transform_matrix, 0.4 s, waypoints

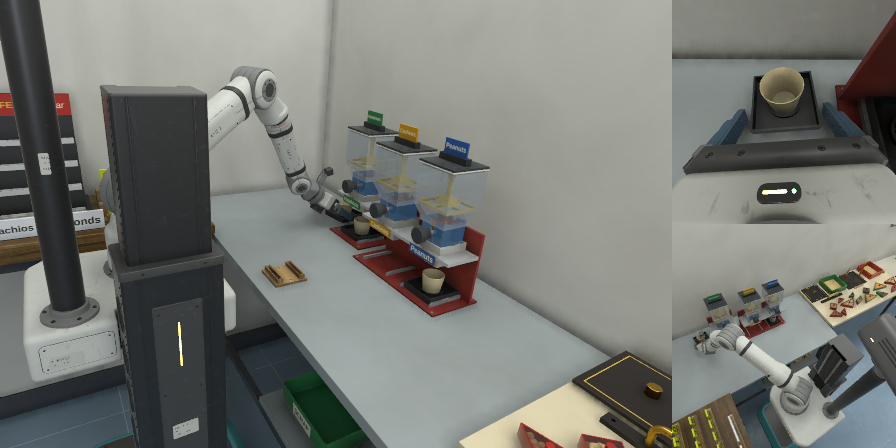R 374 -685 24, 11 -78 -61, -99 -14 0, 110. Base. Camera -864 141 585, 77 -51 -38, -53 -85 7
matrix: 0.080 -0.991 0.109 0.374 -0.607 -0.135 -0.783 -0.685 0.790 -0.004 -0.613 0.024; gripper: 0.110
base: 0.000 0.000 0.000

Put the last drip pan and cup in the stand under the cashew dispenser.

matrix: 0.085 -0.991 0.105 0.374 -0.612 -0.135 -0.779 -0.685 0.786 0.002 -0.618 0.024; gripper: 0.071
